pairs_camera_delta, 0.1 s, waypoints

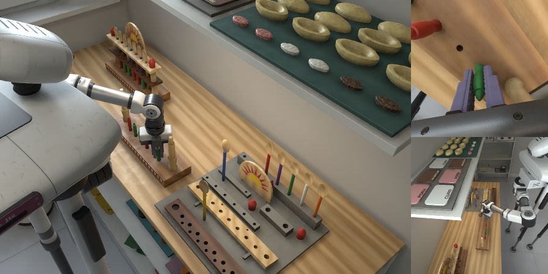R -173 63 1420, -1 73 69, 99 -9 10, 14. Base. Camera 1101, 0 -72 -69

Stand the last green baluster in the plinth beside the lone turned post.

position x=+0 y=+3 z=+2 rotation rx=+0.0 ry=+0.3 rz=+0.2 grip=+12 | base forward=-1 left=+0 turn_left=+0.0
